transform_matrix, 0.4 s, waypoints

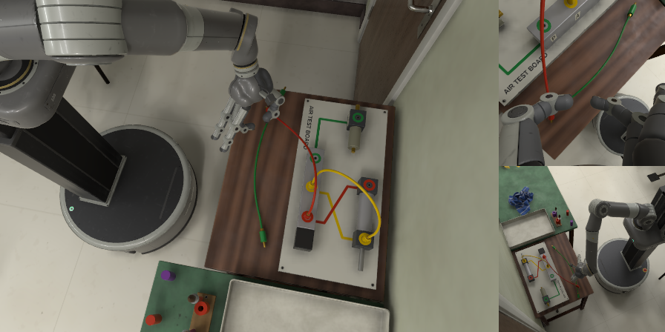R 607 105 98, 24 -33 -92, -71 -70 6, 27, tips 0 -27 158, 30 125 157, 0 24 160, -30 123 159. Camera 714 -340 1008, -11 33 -94, 97 23 -3
matrix: 0.657 -0.715 0.239 0.607 -0.639 -0.697 -0.325 0.105 0.399 0.061 -0.915 0.098; gripper: 0.027; thumb: 0.000 -0.027 0.158; index: 0.030 0.125 0.157; middle: 0.000 0.024 0.160; ring: -0.030 0.123 0.159

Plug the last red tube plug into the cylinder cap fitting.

matrix: 0.480 -0.875 -0.062 0.591 -0.876 -0.475 -0.081 0.163 0.041 0.093 -0.995 0.085; index: 0.030 0.124 0.157; middle: 0.000 0.025 0.160; ring: -0.030 0.125 0.157
